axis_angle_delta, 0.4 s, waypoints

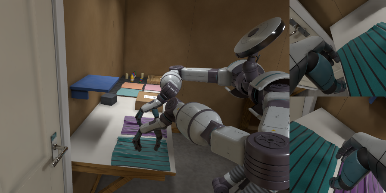R 642 -27 954, 0 0 -100, 100 4 0, 60, tips 21 18 153, 30 98 154, 6 98 154. L 626 221 953, 0 0 -100, -100 -5 0, 59, tips 21 -18 153, 30 -98 154, 6 -98 154. Base. Camera 620 1102 1509, 4 -95 -32, -100 -7 7

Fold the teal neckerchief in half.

right position: 0.8 -0.2 -4.1; rotation: -0.18 0.02 -0.98 1.8; gripper: 6.0; thumb: -0.1 0.0 0.0; index: 0.0 0.0 0.0; middle: 0.0 0.0 0.0
left position: 1.9 -0.7 -4.2; rotation: 0.07 -0.25 -0.97 1.9; gripper: 6.0; thumb: 0.0 0.1 0.0; index: 0.0 0.0 0.0; middle: 0.0 0.0 0.0
base: 0.0 0.0 0.0
